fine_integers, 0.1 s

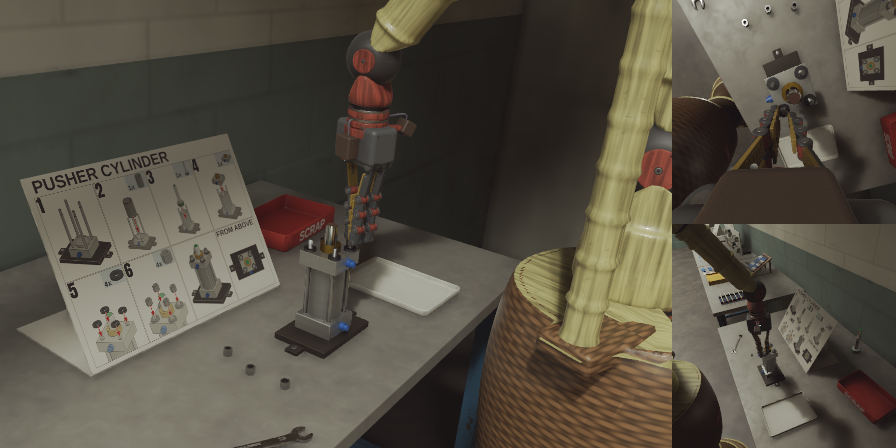R 400 202 187, 0 -1 -100, 100 5 0, 13. Base. Camera -470 909 641, 74 -56 -37, -58 -81 9
40007,20207,18731,21660,22683,-42,1300,0,0,0

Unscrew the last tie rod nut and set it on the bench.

40403,20400,18664,16271,26848,77,886,15,-7,-2
